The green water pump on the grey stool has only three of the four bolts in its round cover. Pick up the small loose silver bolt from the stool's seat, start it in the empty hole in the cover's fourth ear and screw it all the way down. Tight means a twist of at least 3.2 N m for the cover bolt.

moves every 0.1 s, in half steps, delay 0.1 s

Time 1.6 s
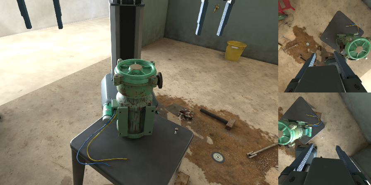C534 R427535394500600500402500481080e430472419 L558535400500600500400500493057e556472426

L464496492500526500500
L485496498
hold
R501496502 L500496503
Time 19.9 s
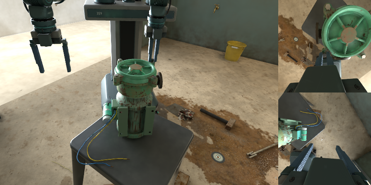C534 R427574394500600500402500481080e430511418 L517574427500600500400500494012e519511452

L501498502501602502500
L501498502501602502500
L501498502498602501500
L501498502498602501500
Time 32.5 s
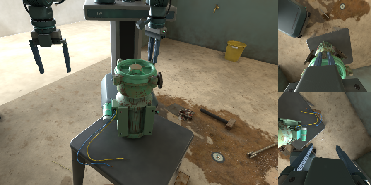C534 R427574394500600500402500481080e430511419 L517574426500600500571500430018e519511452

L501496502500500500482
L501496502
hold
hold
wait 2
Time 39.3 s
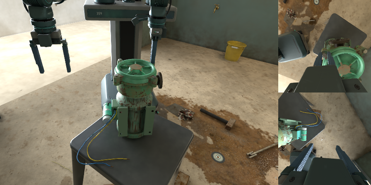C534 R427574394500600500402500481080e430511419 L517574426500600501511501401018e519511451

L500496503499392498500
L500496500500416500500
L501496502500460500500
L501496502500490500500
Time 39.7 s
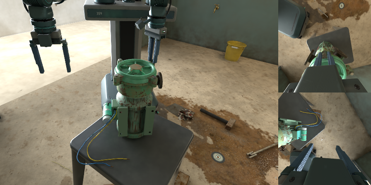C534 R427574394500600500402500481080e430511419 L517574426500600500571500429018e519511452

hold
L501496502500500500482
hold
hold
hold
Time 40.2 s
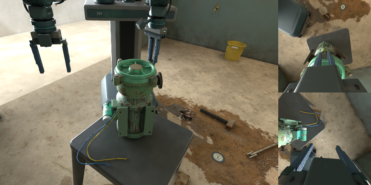C534 R427574394500600500402500481080e430511419 L517574426500600500572501430013e519511452

hold
hold
L501496502498524501500
L501496502498568501500
L501496502500598500500
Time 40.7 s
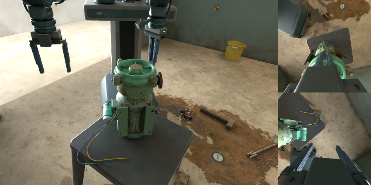C534 R427574394500600500402500481080e430511419 L517574426499600500567500425012e519511452

L501496502500608500500
L501496502500608500500
L501496502500608500500
L501496502498610501500
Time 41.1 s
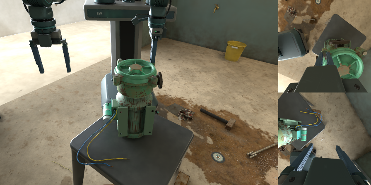C534 R427574394500600500402500481080e430511419 L517574426500600500496500400012e519511452

L501496502498610501500
L501496502500608500500
L500496500500608500500
L500496500498608501500
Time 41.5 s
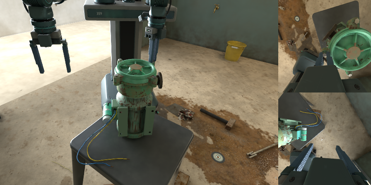C534 R427574394500600500402500481080e430511419 L517574426500600500424500435012e519511452

L500496500498608501500
L500496500498610501500
L500496500498610501500
L500496500498608501500
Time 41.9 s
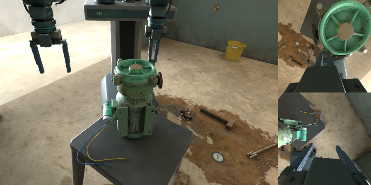C534 R427574394500600500402500481080e430511419 L517574426500600500401500511012e519511452

L500496500498608501500
L500496500498610501500
L500496500498610501500
L500496500498608501500
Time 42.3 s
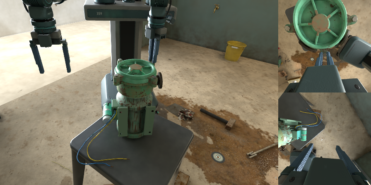C534 R427574394500600500402500481080e430511419 L517574426500600500440499580012e519511452

L500496500498608501500
L500496500498610501500
L500496500498610501500
L500496500498608501500
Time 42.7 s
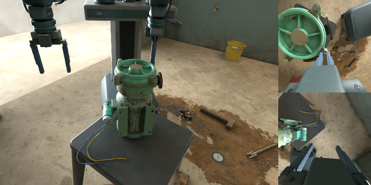C534 R427574394500600500402500481080e430511419 L517574426500600501518499598012e519511452

L500496500498608501500
L500496500498608501500
L501496502498610501500
L501496502498586501500
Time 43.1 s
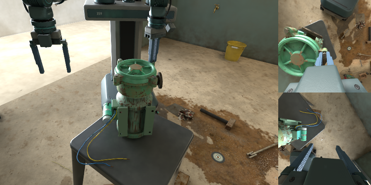C534 R427574394500600500402500481080e430511419 L517574426500600501584500555012e519511452

L501496502498540501500
L501496502500510500500
hold
hold
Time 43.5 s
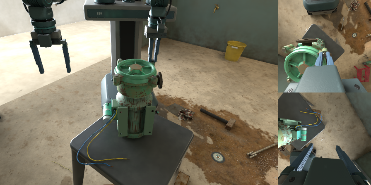C534 R427574394500600500402500481080e430511419 L517574426499600501598500519012e519511452

L501496502499500498515
L501496502499500498506
hold
hold
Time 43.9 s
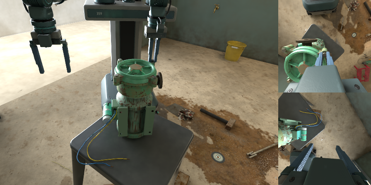C534 R427574394500600500402500481080e430511419 L517574426500600500598500519016e519511452

L497498500498476501500
L497498500498432501500
L500498503500402500500
L501498502500392500500
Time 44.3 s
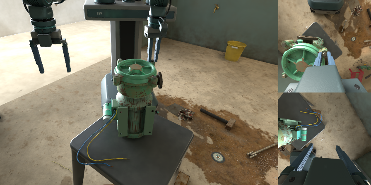C534 R427574394500600500402500481080e430511419 L517574426500600500591500541018e519511452

L501498502500392500500
L500496503500392500500
L500496503500390500500
L501496502500390500500
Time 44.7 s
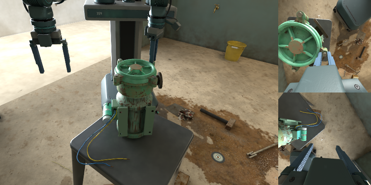C534 R427574394500600500402500481080e430511419 L517574426500600500533500594018e519511452

L501496502500392500500
L501496502502392499500
L498496501502392499500
L498496501500392500500
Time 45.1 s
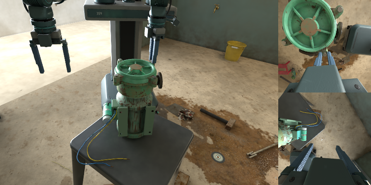C534 R427574394500600500402500481080e430511419 L517574426500600500453500588018e519511452

L501496502500392500500
L501496502500392500500
L501496502500392500500
L500496503500392500500
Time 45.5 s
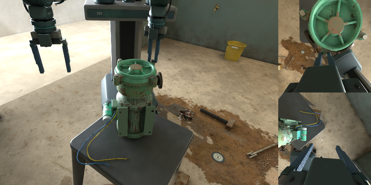C534 R427574394500600500402500481080e430511419 L517574426500600500404500526018e519511452

L500496503500392500500
L501496502500392500500
L501496502500390500500
L501496502500390500500
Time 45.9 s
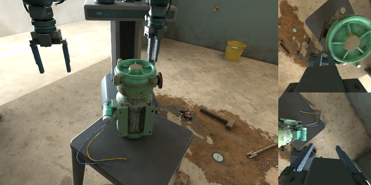C534 R427574394500600500402500481080e430511419 L517574426500600500415500448018e519511452

L498496501500392500500
L498496501500392500500
L501496502500392500500
L503496500500392500500
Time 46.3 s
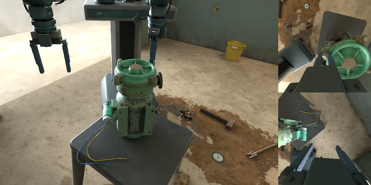C534 R427574394500600500402500481080e430511419 L517574426499600500480500402018e519511452

L501496502500392500500
L500496503502392499500
L500496503500416500500
L501496502500460500500
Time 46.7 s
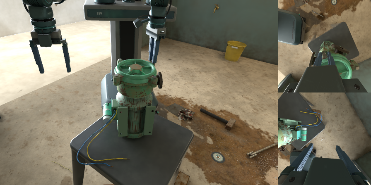C534 R427574394500600500402500481080e430511419 L517574426500600500558501419018e519511452

L501496502500490500500
hold
L500496503500500500482
hold
hold
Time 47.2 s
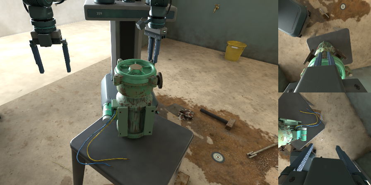C534 R427574394500600500402500481080e430511419 L517574426499600500572501430018e520511452

hold
hold
hold
L500496500500524500500
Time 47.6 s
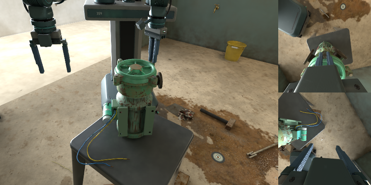C534 R427574394500600500402500481080e430511419 L517574426500600500572501430012e519511452

L500496500498568501500
L501496502498598501500
L501496502498608501500
L501496502500608500500
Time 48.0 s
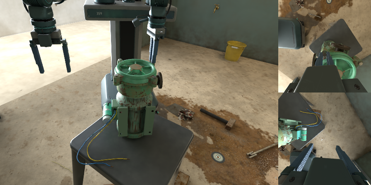C534 R427574394500600500402500481080e430511419 L517574426499600500526500403012e519511452

L501496502500608500500
L501496502498608501500
L501496502498608501500
L501496502498610501500
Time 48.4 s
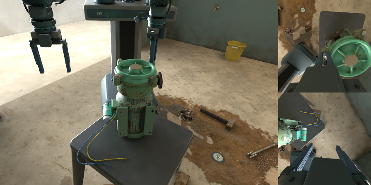C534 R427574394500600500402500481080e430511419 L517574426500600500448500415012e519511452

L500496500500610500500
L500496500500608500500
L500496500498608501500
L500496500498608501500
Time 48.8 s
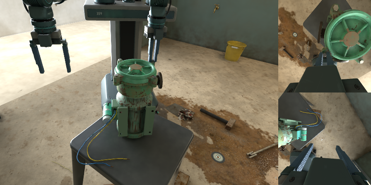C534 R427574394500600500402500481080e430511419 L517574426500600500402500480012e519511452

L500496500498610501500
L500496500498610501500
L500496500498608501500
L500496500498608501500
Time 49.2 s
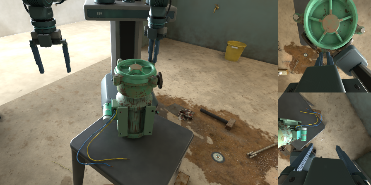C534 R427574394500600500402500481080e430511419 L517574426500600500419500558012e519511452

L500496500498610501500
L500496500498610501500
L500496500498608501500
L500496500498608501500
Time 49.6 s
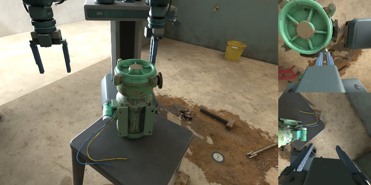C534 R427574394500600500402500481080e430511419 L517574426500600500487500599012e519511452

L500496500498608501500
L500496500498608501500
L500496500498610501500
L500496500498610501500
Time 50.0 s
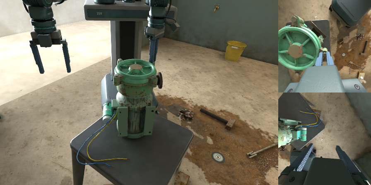C534 R427574394500600500402500481080e430511419 L517574426500600500563500577012e519511452

L501496502498608501500
L501496502498584501500
L501496502500542500500
hold
